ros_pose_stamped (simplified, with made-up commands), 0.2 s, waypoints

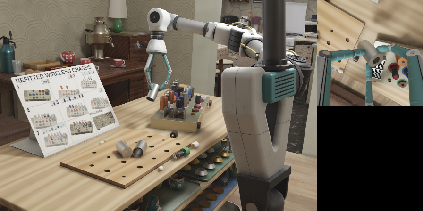R 672 -287 182, -8 15 -99, 12 -98 -16, 33, tips 0 -19 197, 23 10 198, -23 10 198. Base. Camera -368 847 548, 64 -72 -28, -74 -67 3
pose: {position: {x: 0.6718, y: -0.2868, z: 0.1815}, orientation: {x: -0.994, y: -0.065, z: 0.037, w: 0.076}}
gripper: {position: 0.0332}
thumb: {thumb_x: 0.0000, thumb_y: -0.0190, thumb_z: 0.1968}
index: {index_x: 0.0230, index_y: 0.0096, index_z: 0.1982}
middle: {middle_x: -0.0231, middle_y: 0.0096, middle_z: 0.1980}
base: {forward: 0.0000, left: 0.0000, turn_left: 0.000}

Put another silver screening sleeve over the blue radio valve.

pose: {position: {x: 0.6674, y: -0.3846, z: 0.2025}, orientation: {x: -0.983, y: -0.020, z: 0.013, w: -0.180}}
gripper: {position: 0.0188}
thumb: {thumb_x: 0.0000, thumb_y: -0.0154, thumb_z: 0.1960}
index: {index_x: 0.0070, index_y: 0.0056, index_z: 0.1942}
middle: {middle_x: -0.0071, middle_y: 0.0056, middle_z: 0.1940}
base: {forward: -0.0001, left: -0.0005, turn_left: 0.000}
